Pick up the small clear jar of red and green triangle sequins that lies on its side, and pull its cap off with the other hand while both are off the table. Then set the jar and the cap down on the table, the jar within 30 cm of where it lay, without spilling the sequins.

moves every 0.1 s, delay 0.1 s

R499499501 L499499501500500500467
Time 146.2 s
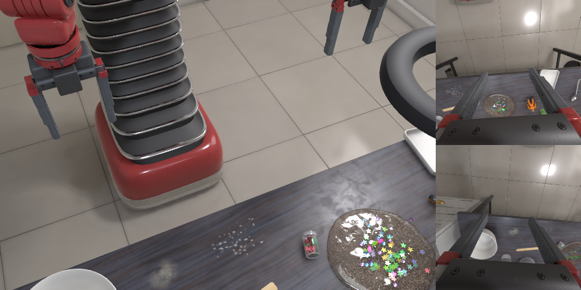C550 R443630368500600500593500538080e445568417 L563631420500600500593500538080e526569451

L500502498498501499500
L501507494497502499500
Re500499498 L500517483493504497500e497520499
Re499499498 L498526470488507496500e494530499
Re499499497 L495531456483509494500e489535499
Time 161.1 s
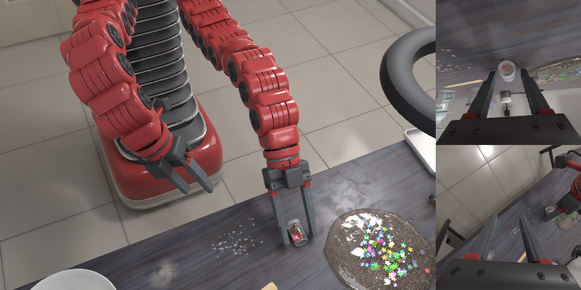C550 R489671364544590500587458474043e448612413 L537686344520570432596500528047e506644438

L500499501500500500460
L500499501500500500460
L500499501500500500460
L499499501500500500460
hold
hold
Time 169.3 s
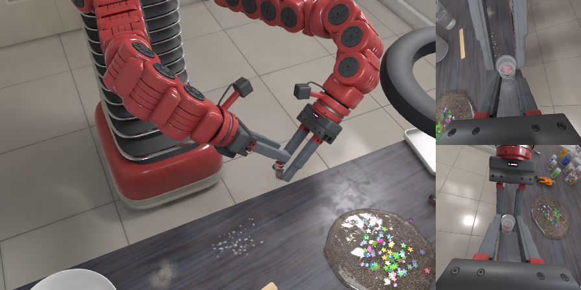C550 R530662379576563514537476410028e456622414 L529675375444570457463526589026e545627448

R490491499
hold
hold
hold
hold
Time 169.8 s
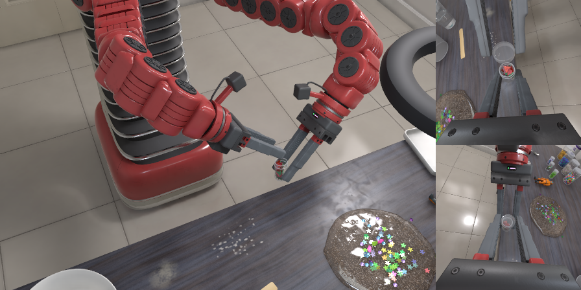C550 R527659378576563514537476410028e454621414 L529675375444570457463526589026e545627448

R498499498500501500500 L499499501500499500500
R496500493501503500500 L499499499501498501500
R494502484503507500500e493499491 L500501496501495501500e501496498
R492504476504511500500e489502487 L502502494502493502500e498497497
R489508469505515500500e487506486 L504506492503489502500e498507498
R488512467506517500500 L504507489504486503500e498512498
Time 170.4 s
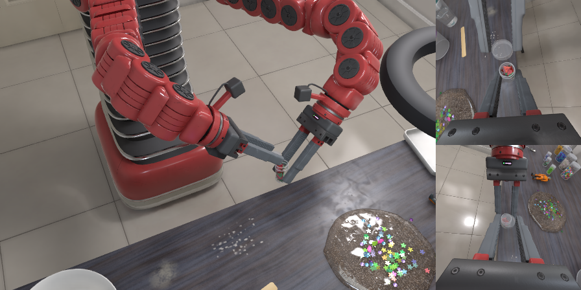C550 R526660374577563511532478408028e453621412 L530676373445570455460524588026e544626448

R489516470507519500500e492513493 L505508487505483504500e496514497
R491519473507520500500e497516499 L505508487505481504500
R492522477507520500500e500519503 L505508487505481504500
R493524482507519500500e504517506 L504509488505482504500
R495524487507518501500 L504509490505483504500
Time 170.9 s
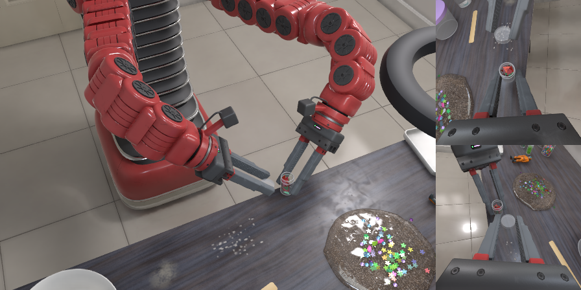C550 R522666362578563498508488401028e450625410 L532679368452571449440516578026e542632447

R496522490506517501500 L503506492505484504500
R496523494505515501500 L504507494504485503500
R498521495505514500500 L502506495504486503500
R498518496504512500500 L502505496503488503500
R499517498504510500500 L501503497503489503500
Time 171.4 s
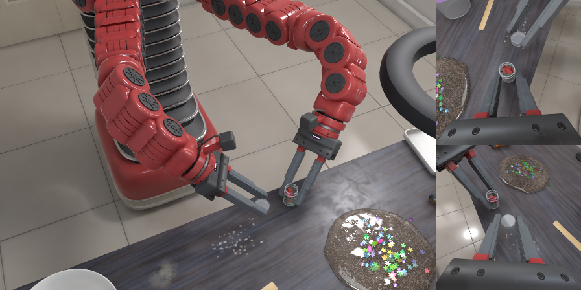C550 R520676357576564486485497401028e453630414 L534683364460572444424507564026e537634446

R498517499 L502503498503490502500
R500518499 L501502499502492501500
R499517499e500516497 L501504499502494501500
R499514500 L500505499
R499510502 L500505499
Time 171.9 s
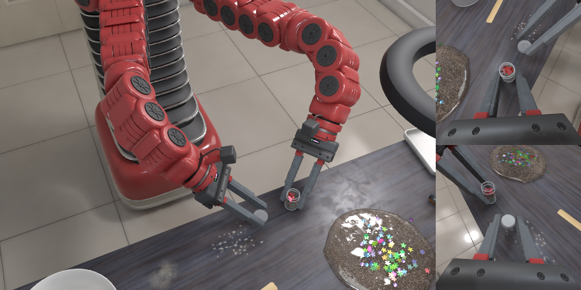C550 R520684356574564482476500403028e454633416 L535685363465573442416502554026e533634446

R500506502 L500504500
hold
hold
R499500501
L499499501
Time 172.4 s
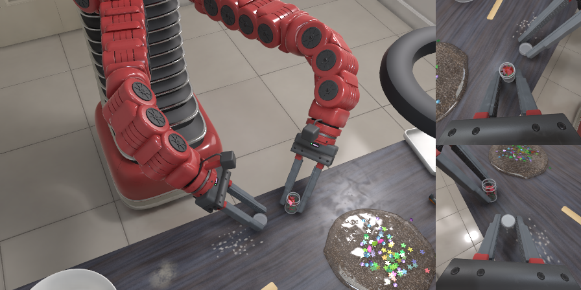C550 R520687356575564482476500403028e454636416 L535687362465574442415502553026e533634445

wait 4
L500500501
hold
hold
hold
R499500501500500501519 L500500501500500500522
hold
hold
R500499501500500500500
